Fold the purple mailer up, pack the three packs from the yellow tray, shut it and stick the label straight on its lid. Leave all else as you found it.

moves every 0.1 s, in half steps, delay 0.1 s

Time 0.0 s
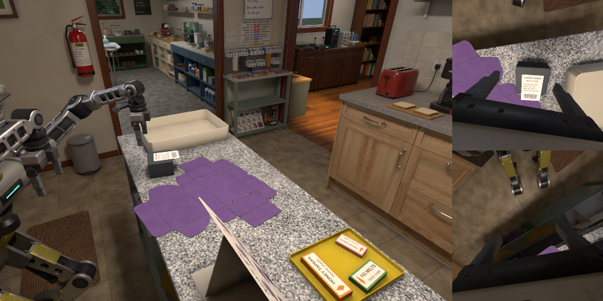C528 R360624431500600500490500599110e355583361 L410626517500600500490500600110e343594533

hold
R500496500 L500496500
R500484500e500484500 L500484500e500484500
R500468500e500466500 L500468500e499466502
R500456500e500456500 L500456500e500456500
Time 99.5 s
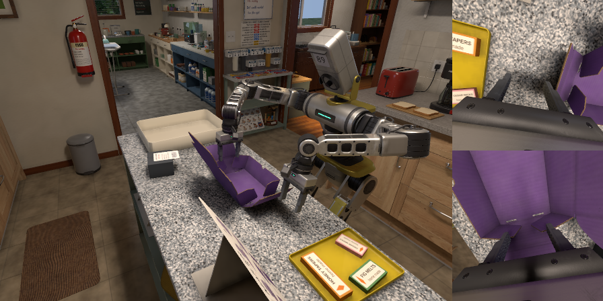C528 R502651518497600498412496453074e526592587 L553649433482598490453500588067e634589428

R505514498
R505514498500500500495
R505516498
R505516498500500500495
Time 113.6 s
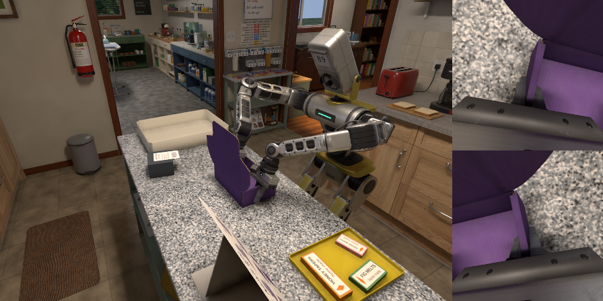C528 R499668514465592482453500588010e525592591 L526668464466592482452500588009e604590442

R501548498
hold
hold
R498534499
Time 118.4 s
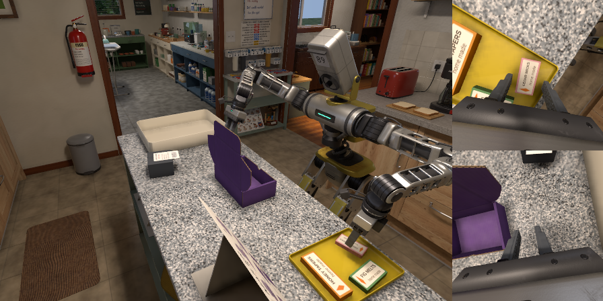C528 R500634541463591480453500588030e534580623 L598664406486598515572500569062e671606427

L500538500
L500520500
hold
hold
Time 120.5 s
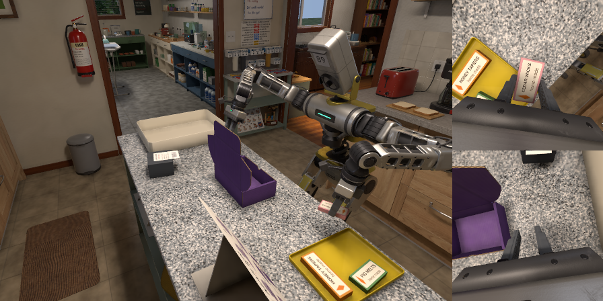C528 R500634541463591480453500588030e534580623 L580643426482598510552500585044e660596426

L421496587502466501500
L422498588502466501500e421460508
L421496587502464501500e415454516
L421496587500464500500
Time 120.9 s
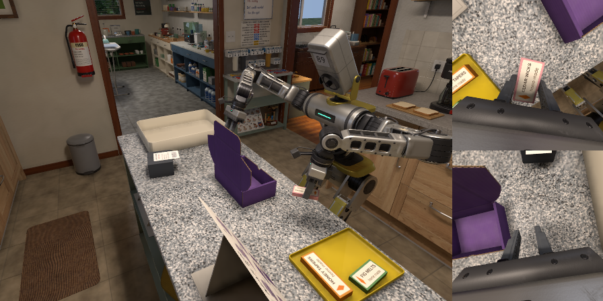C528 R500634541463591480453500588030e534580623 L563642445481598506529500596044e642587427

L421498587499464502500
L421498587499464502500
L422496588502464501500
L422496588502466501500e404472563
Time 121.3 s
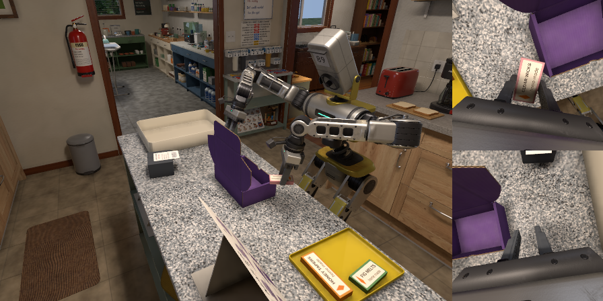C528 R500634541463591480453500588030e534580623 L545641464480598500501500600044e619580436

L422496585499466502500e406474573
L422496585499464502500e409484579
L422498588501464503500e414492586
L422500588502466501500
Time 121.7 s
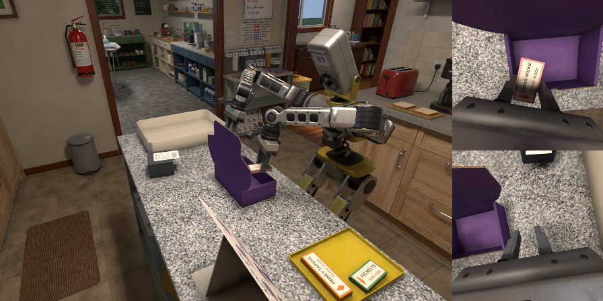C528 R500634541463591480453500588030e534580623 L528640483480598495475500597044e599577454

L425506583500468500500
L443542565499474502500
L463580541499482502500
L480606517
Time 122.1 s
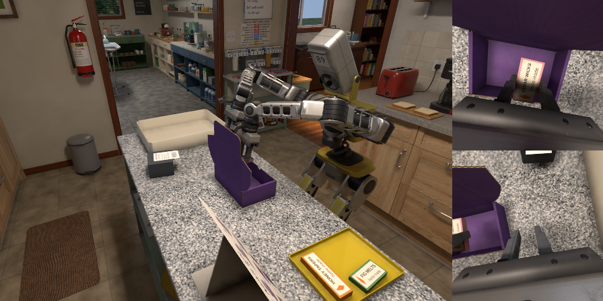C528 R500634542463591480453500588030e534580623 L515644499482598491456500590044e587580469

L494610503
L501580498
L501544498
L501524498
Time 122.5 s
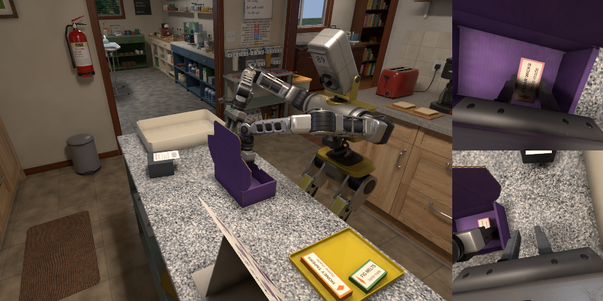C528 R500634541463591480453500588030e534580623 L513666501482598490453500588044e582592471

L501518498
hold
hold
L500500500
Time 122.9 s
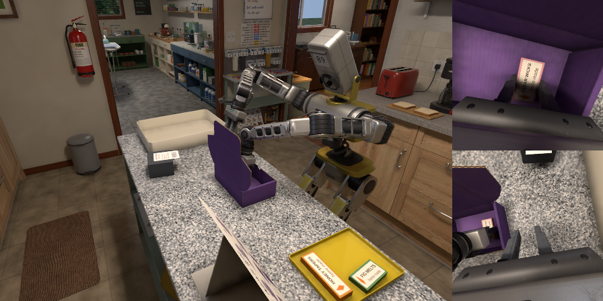C528 R500634541463591480453500588030e534580623 L513669501482598490453500588044e582593471

hold
L500500500500500500523
hold
hold
hold
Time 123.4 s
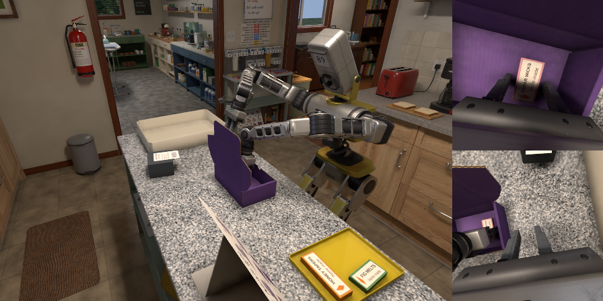C528 R500634541463591480453500588030e534580623 L513669501482598490453500588067e582593471

L500496500
L504480502
L509460505
L512436506
L516420508
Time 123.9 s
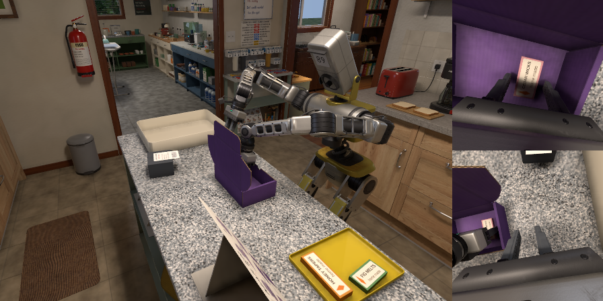C528 R500634541463591480453500588030e534580623 L514663502482598490453500588067e583588470

L516414508
L520420501
L538452461500498500500e540458462
L559486418
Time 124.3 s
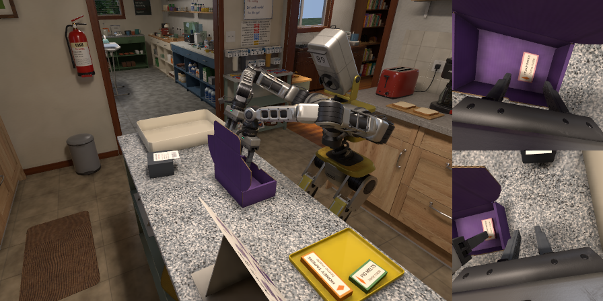C528 R499634541463591480453500588030e534580623 L518645502481598490453500588067e590578466

L570500397501498498500
L571502395501496498500
L570502397
L570502397
